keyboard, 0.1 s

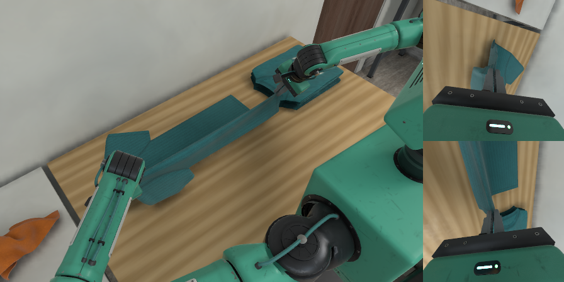R 243 785 882, -28 90 34, -57 -44 70, 4. L -247 785 482, -28 90 33, -57 -43 69, 4. Base. Camera 989, 0 77 64, 100 0 0

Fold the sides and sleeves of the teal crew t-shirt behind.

R> d2 s3 x4 L> d2 s2 x4
